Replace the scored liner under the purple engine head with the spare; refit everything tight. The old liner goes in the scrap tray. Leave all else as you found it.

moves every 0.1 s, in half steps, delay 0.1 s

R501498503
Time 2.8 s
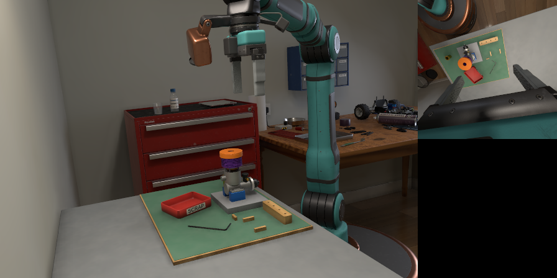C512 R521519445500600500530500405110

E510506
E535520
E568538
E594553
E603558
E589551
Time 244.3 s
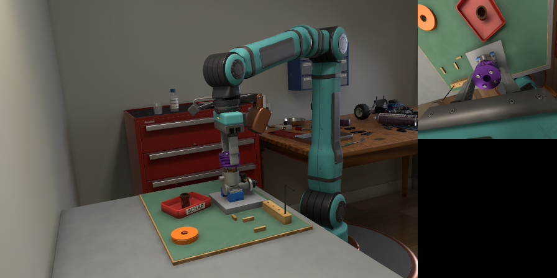C512 R510564468500600500474500597054

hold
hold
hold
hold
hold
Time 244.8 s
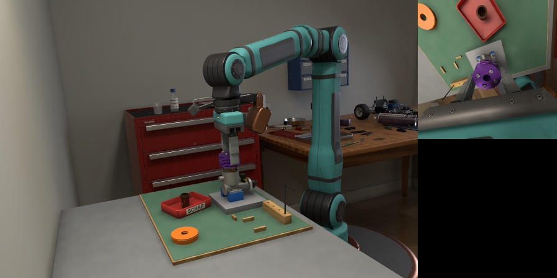C512 R510564468500600500475500597054

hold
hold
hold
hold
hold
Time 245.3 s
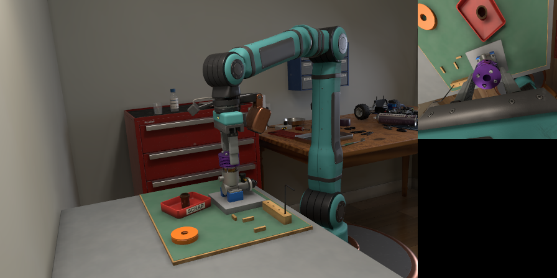C512 R510564468501600500474500597054

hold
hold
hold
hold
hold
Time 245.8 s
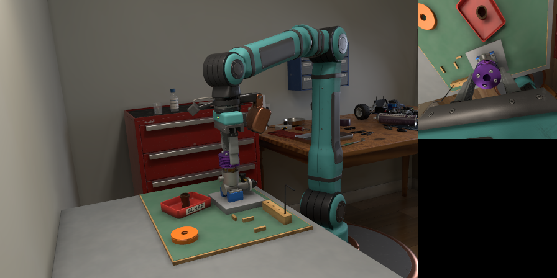C512 R510564468501600500475500597054

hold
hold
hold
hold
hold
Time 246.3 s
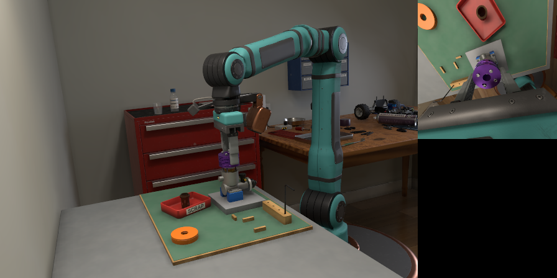C512 R510564469501600500475500597054

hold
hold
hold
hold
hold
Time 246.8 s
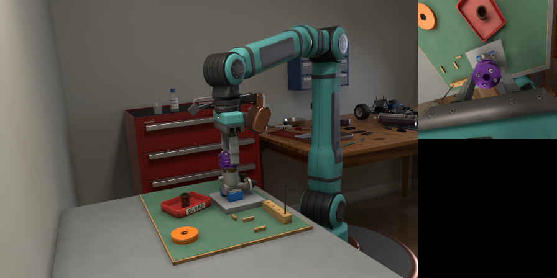C512 R510564469501600500475500597054

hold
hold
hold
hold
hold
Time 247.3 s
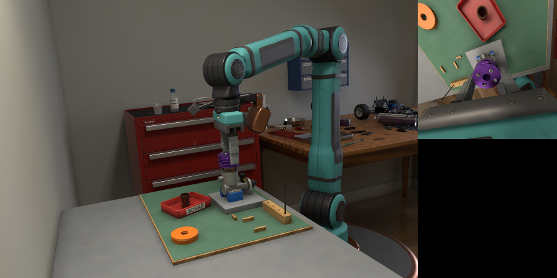C512 R510564469501600500475500597054

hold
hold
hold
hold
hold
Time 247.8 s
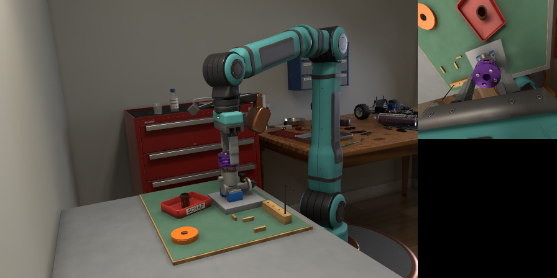C512 R510564468501600500475500597054

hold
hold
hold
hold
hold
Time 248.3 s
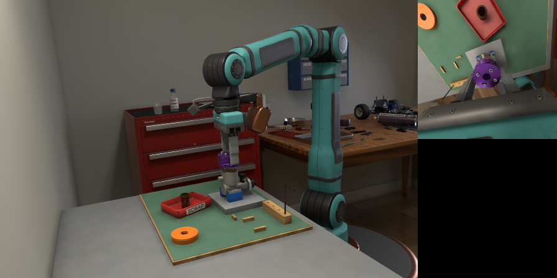C512 R510564468501600500475500597054

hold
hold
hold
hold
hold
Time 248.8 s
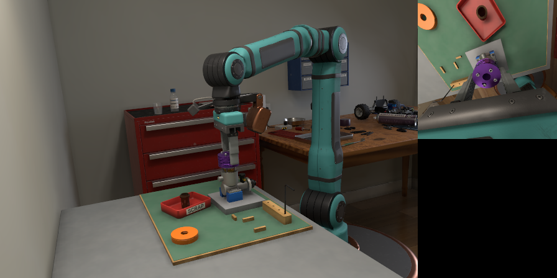C512 R510564468501600500475500597054

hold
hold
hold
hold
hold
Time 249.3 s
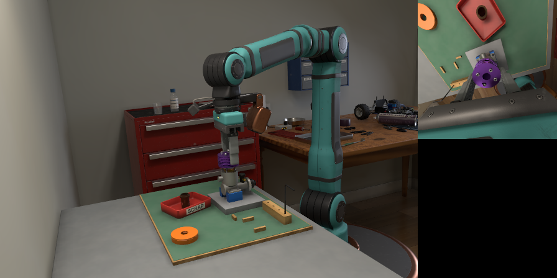C512 R510564468501600500475500597054

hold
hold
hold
R501498502500500500517
hold
